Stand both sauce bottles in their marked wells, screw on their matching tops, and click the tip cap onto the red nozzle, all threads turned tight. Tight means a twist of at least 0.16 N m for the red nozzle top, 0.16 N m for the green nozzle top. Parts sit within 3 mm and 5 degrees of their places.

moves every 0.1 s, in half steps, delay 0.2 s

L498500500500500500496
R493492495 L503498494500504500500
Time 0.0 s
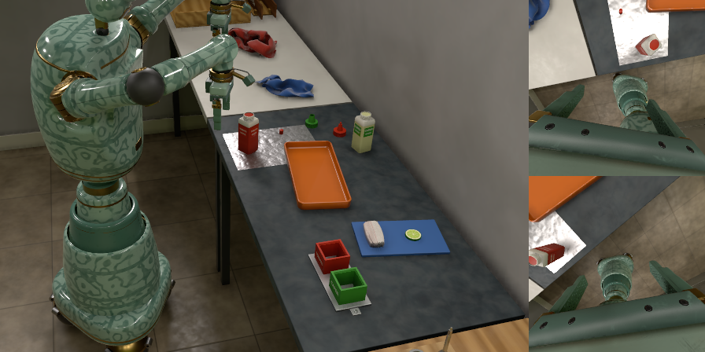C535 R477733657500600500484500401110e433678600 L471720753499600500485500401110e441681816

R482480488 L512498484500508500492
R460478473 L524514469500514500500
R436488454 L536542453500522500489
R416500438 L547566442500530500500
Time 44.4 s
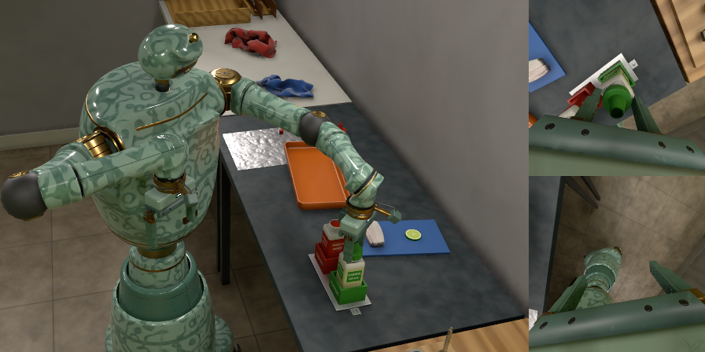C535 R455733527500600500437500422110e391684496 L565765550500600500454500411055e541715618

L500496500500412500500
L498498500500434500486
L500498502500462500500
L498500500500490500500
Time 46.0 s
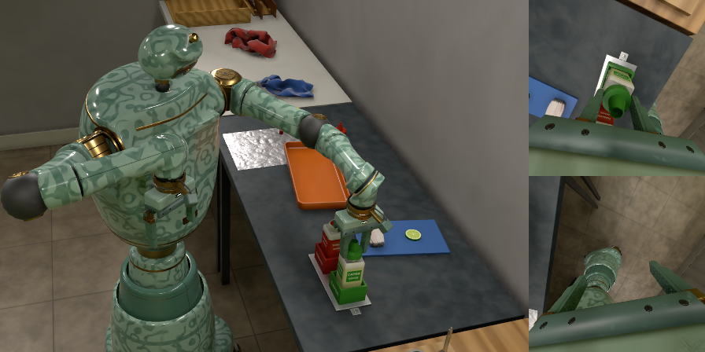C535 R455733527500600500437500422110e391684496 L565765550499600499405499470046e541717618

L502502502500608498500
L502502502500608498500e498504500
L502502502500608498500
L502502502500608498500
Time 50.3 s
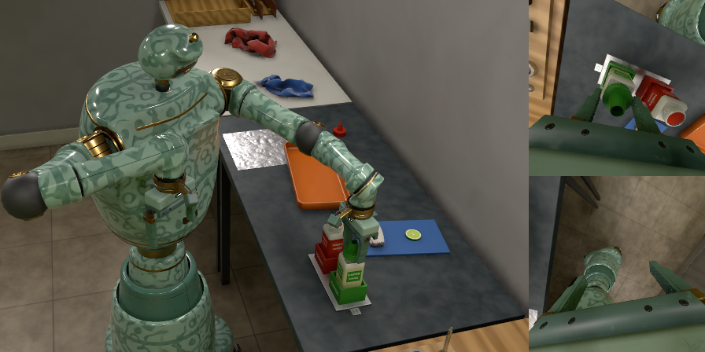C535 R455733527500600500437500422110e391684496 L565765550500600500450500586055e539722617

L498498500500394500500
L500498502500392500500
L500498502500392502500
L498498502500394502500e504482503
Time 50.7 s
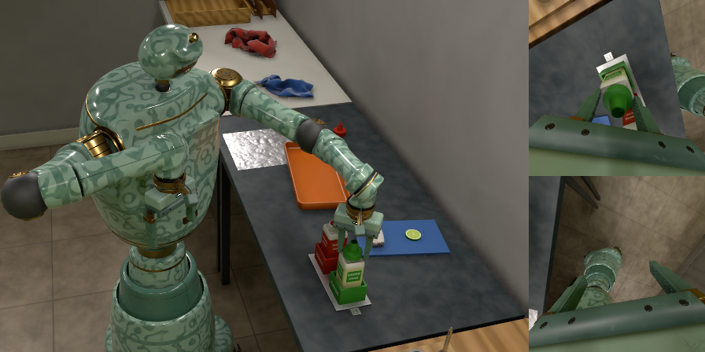C535 R455733527500600500437500422110e391684496 L565765550500600500404500526055e540720617

L500500500500392500500
L500498500500392500500
L498498500500394500500
L498498500500394500500
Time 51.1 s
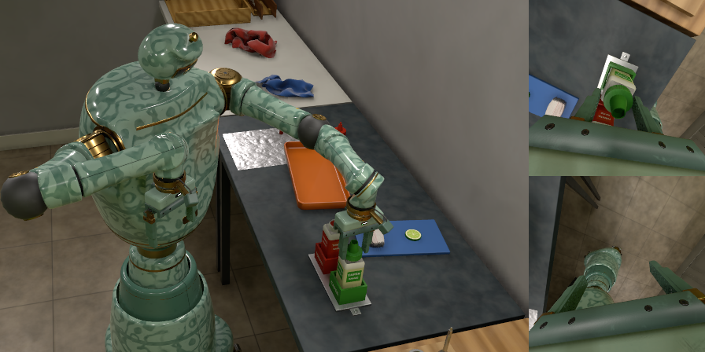C535 R455733527500600500437500422110e391684496 L565765550500600500418500442055e541716617

L498500500500392502500
L500498502498392502500
L500498502498396500500
L500500502500412500500
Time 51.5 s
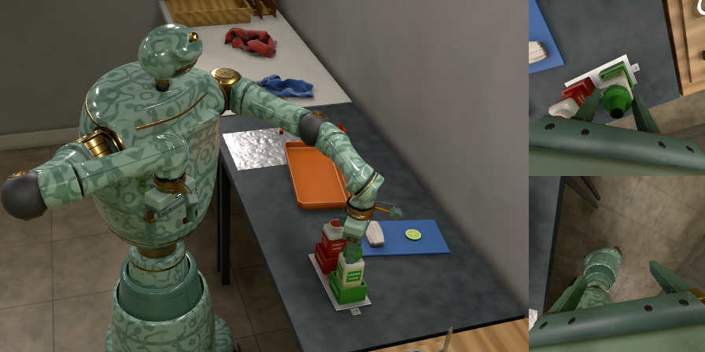C535 R455733527500600500437500422110e391684496 L565765550500600500473500404055e541715617

L500500500500434500486
L498498500500462500500
L498498500500490500500
L500498502500522500500
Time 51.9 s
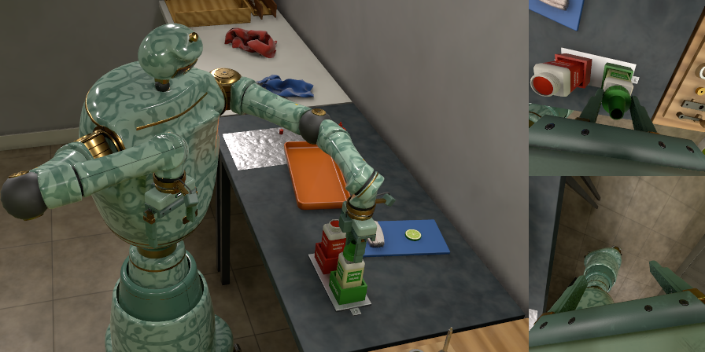C535 R455733527500600500437500422110e391684496 L565765550500600500529500404046e541713618

L500498500500550500494
L498498500500578500500
L498498500500596500500
L498498500500606500500
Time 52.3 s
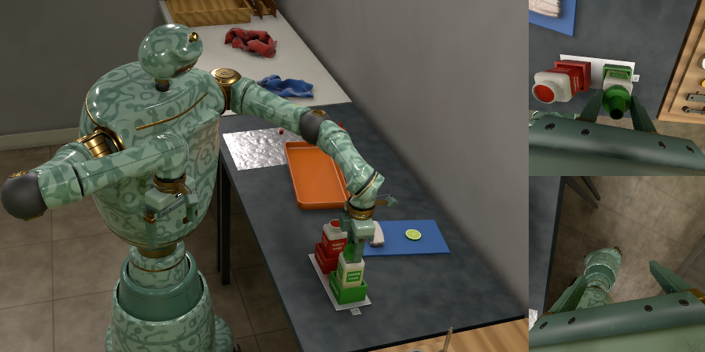C535 R455733527500600500437500422110e391684496 L565765550500600500508500400046e541713618

L498498502500606500500
L498498502500606500500
L498498502500608498500
L498498502500608498500
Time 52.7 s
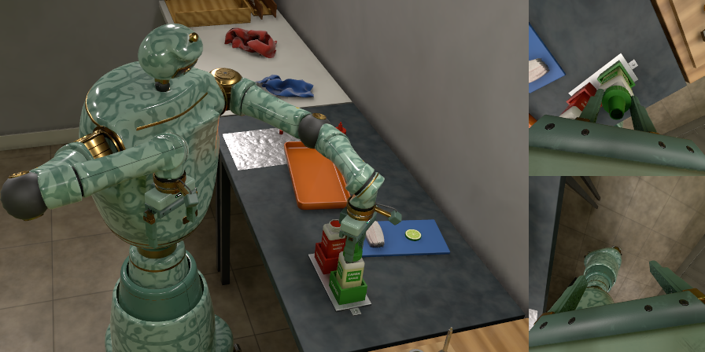C535 R455733527500600500437500422110e391684496 L565765550500600500438499422046e541716618

L500498502502608498500e498504498
L500500502502608498500
L500500502502608498500
L502500502500608498500
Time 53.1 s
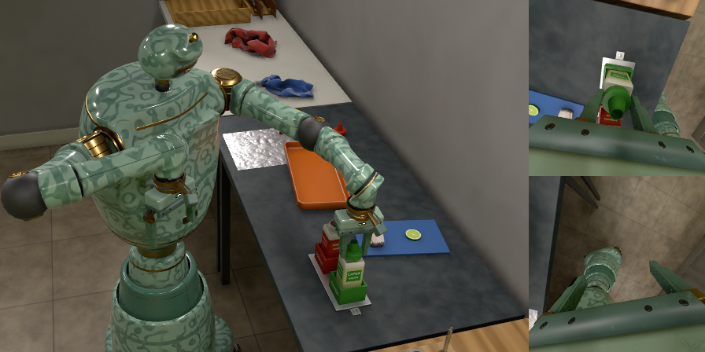C535 R455733527500600500437500422110e391684496 L565766550499600499401499488046e540718617

L502500502500608498500
L502500502500608498500
L502500502500608498500
L502500502500608498500
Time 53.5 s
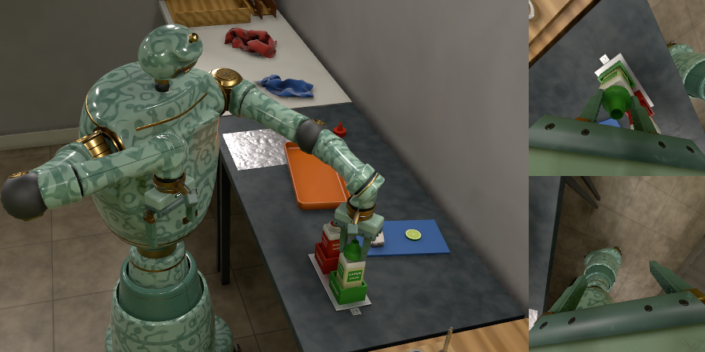C535 R455733527500600500437500422110e391684496 L565766550499600500428499569046e539721616

L500500502499608496500
L500500502498608496500
L500500502498608498500
L500500500500606500500
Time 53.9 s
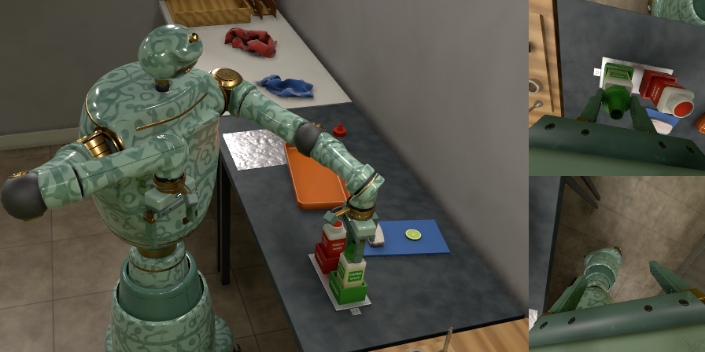C535 R455733527500600500437500422110e391684496 L565766550500600500488500599046e539722616

L500500500500608498500
L500500500500608498500
L500500500500604500500
L500500500500588500500
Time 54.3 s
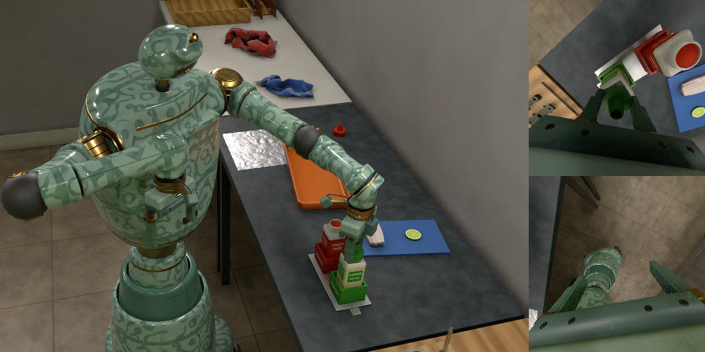C535 R455733527500600500437500422110e391684496 L565766550500600500561500579046e538724615

L500500500498568500500
L500500500498538500500
hold
hold
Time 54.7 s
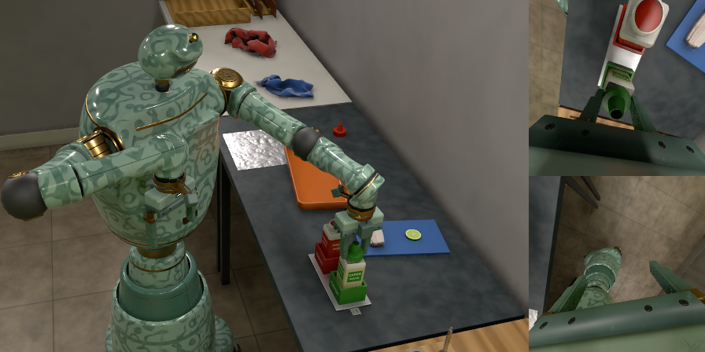C535 R455733527500600500437500422110e391684496 L565766550499600500594501533046e537725615

hold
L498500500500500500510
L498500500500500500509
hold
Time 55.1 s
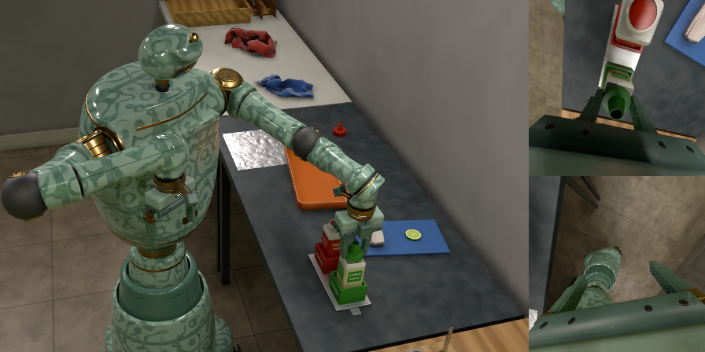C535 R455733527500600500437500422110e391684496 L565766550499600500595501531047e537725615

L500498500500496498500
L500498500500476500500
L500500500500452500500
L500500500500424500500
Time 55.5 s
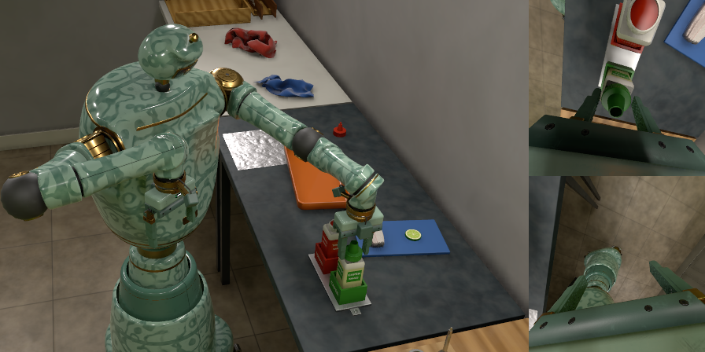C535 R455733527500600500437500422110e391684496 L565766550500600500594500534055e537725615

L500498502500404500500e509490507
L500498502500394500500
L498498502500392500500
L498498500500392500500
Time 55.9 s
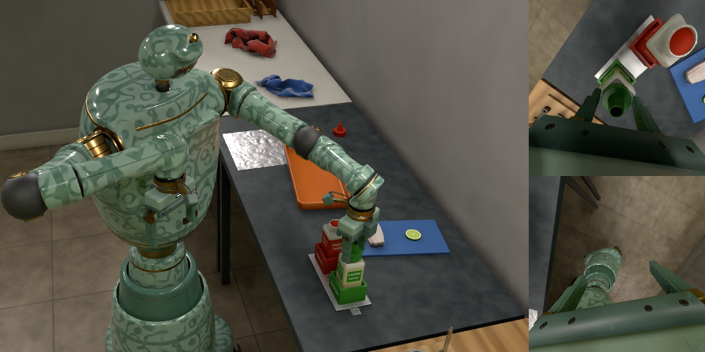C535 R455733527500600500437500422110e391684496 L565766550500600500560500580055e538724615

L500498500500392502500
L500498502500392502500
L500498502500392500500
L498500500500394500500
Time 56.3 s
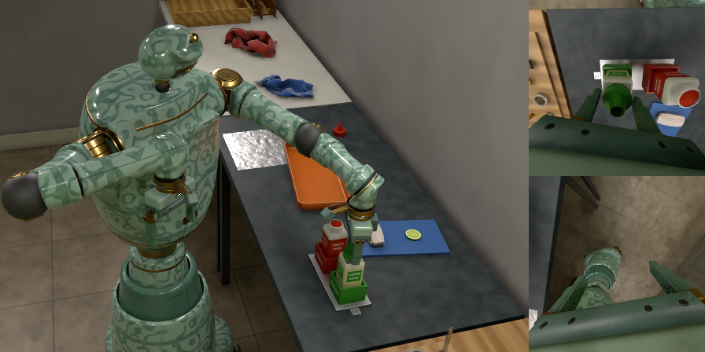C535 R455733527500600500437500422110e391684496 L565766550500600500486500599055e539723616

L498500500500392500500
L500498500500392500500
L500498502500394502500
L500498502500392502500
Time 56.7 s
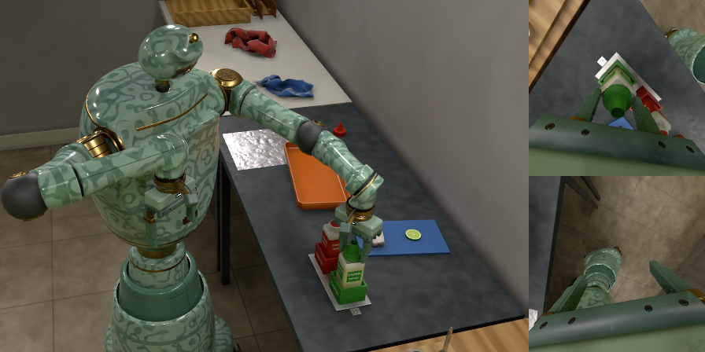C535 R455733527500600500437500422110e391684496 L565766550500600500421500561055e540721617

L500498502500392500500
L498498500500394500500
L498500500500394500500
L498500500500392502500e502482502
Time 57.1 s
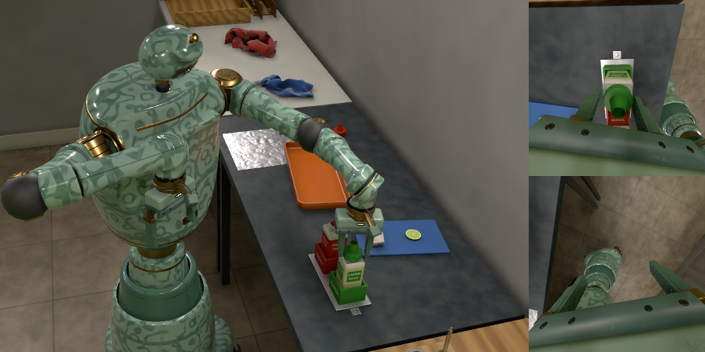C535 R455733527500600500437500422110e391684496 L565766550500600500401500488055e540719617

L500498500500392502500
L500496502500392500500
L498500502500392500500
L500498500500392500500
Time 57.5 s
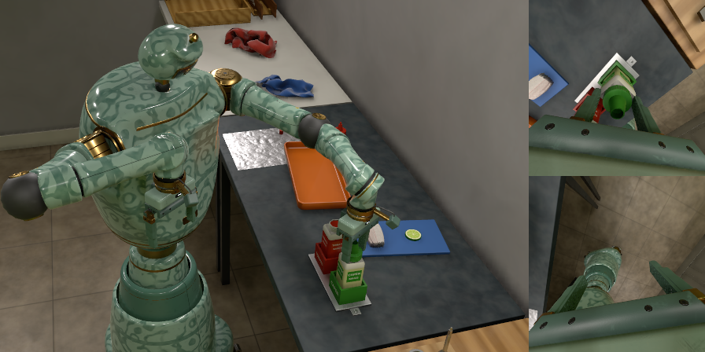C535 R455733527500600500437500422110e391684496 L565766550500600500438500421055e541716617

L500498500498396500500
L498498500498412500500
L500500502500434500486
L500498500500464500500
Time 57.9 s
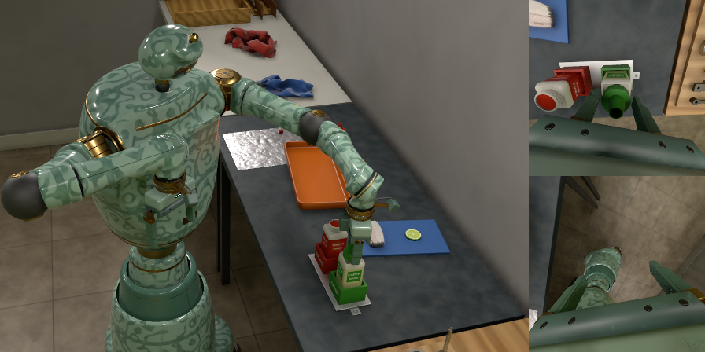C535 R455733527500600500437500422110e391684496 L565766550500600500516500401055e542714618

L500500500500490500500
L500500502500522500500
L500500502500548500494
L498500500500576500500
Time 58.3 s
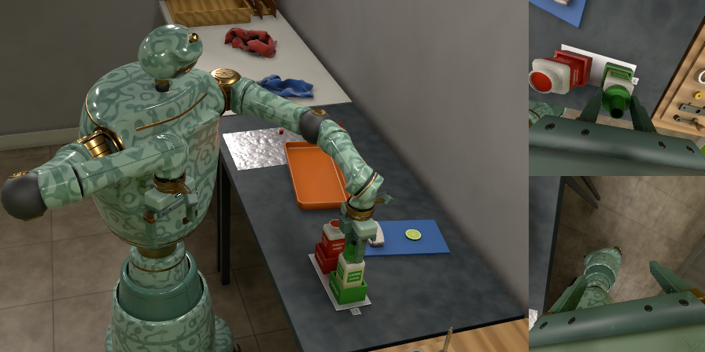C535 R455733527500600500437500422110e391684496 L565766550500600500526500403046e541713618

L498500500500596500500
L500500500500606500500
L500500502500606500500
L500500502500606498500
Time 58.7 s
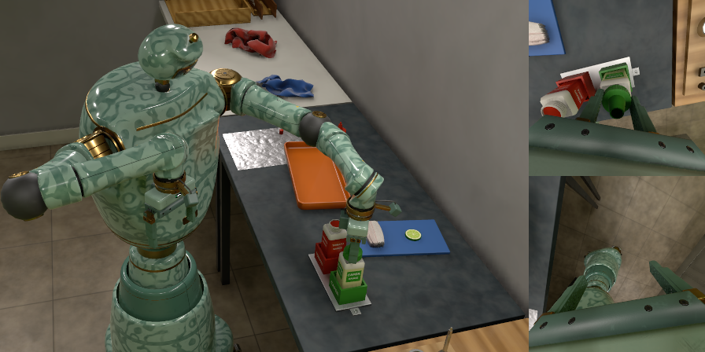C535 R455733527500600500437500422110e391684496 L565766550500600499473499404046e541715618

L500500502500606498500
L500500502502606498500
L500500502502606498500
L500500502500606498500
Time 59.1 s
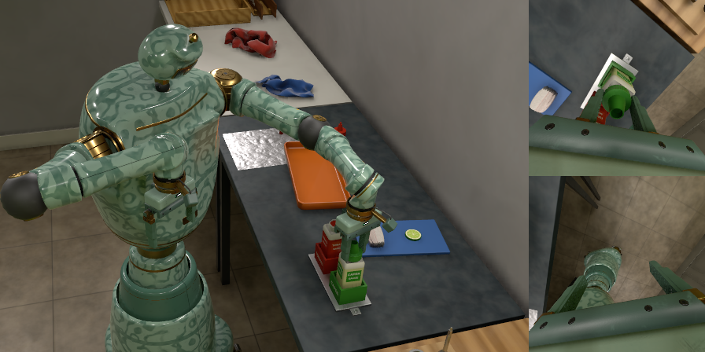C535 R455733527500600500437500422110e391684496 L565766550499600499413499450046e541718618

L502500502500606498500
L502500502500606498500
L502500502499606496500
L502500502499606496500e500504502
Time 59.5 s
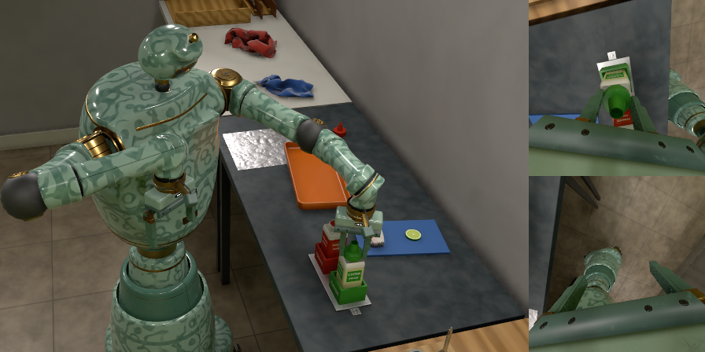C535 R455733527500600500437500422110e391684496 L565766550498600500403499524046e540720617

L502502502499606496500
L502502502500606498500
L502502500498606498500
L502502500498608498500
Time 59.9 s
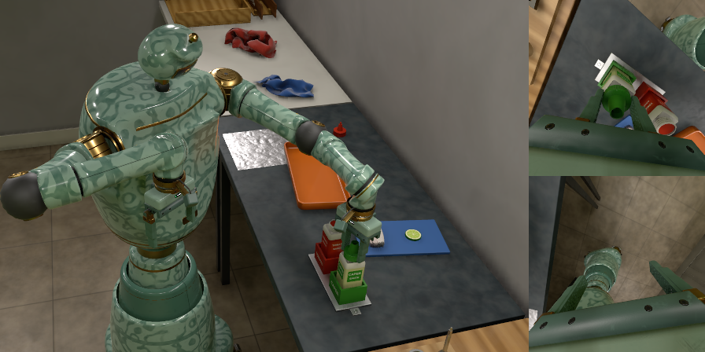C535 R455733527500600500437500422110e391684496 L565766550499600500447499585046e539721616

L500502500498606498500
L500502500498606498500
L500502500498604498500
L500502500498594498500
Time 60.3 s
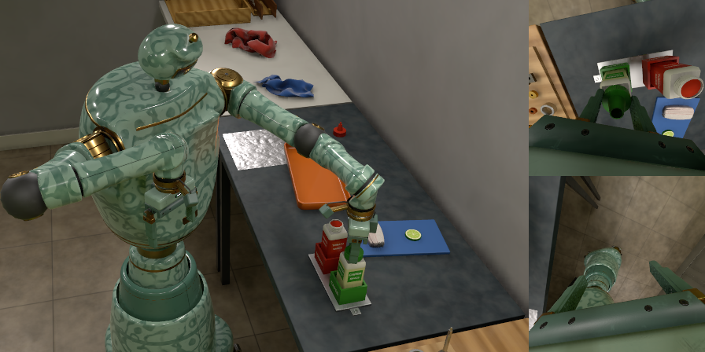C535 R455733527500600500437500422110e391684496 L565766550500600500521500598046e538723616

L500502500498584500500
L500502500500570500500
L498502500500560500500
L498502500500548500500
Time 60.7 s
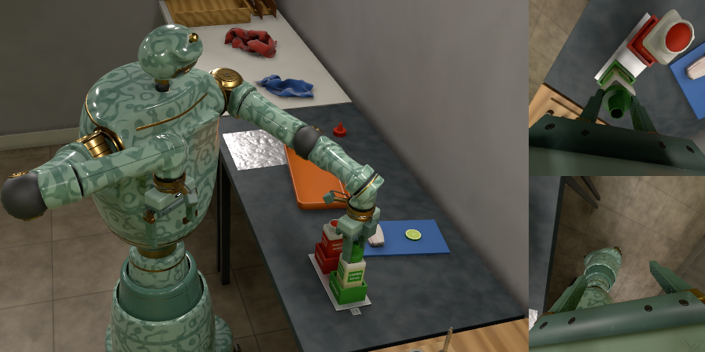C535 R455733527500600500437500422110e391684496 L565766550500600500576500565046e538725616

L500502500500538500500
L500502500500526500500
L500502500500518500500
L500502500500512500500
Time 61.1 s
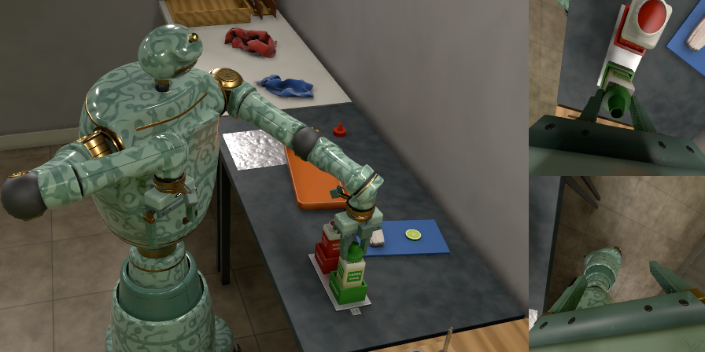C535 R455733527500600500437500422110e391684496 L565766550500600500593500537046e537725615

hold
hold
L500502500500492500500
L500502500500484500500
